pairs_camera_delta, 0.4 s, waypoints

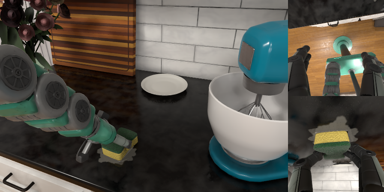R -76 129 636, 34 40 85, -86 -24 46, 43, tips 0 -33 146, 12 27 147, -12 26 147. L -458 -36 405, 3 86 51, 82 27 -50, 126, tips 0 75 145, 12 -74 147, -12 -74 147. Camera 456, -3 -86 -51

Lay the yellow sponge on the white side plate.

R: position x=-48 y=-14 z=+26 rotation rx=+0.0 ry=+0.0 rz=+0.2 grip=-15 thumb thumb_x=+0 thumb_y=+6 thumb_z=-1 index index_x=+0 index_y=-4 index_z=+0 middle middle_x=+0 middle_y=-3 middle_z=-1 | L: position x=+0 y=+0 z=+0 rotation rx=+0.0 ry=+0.0 rz=+0.0
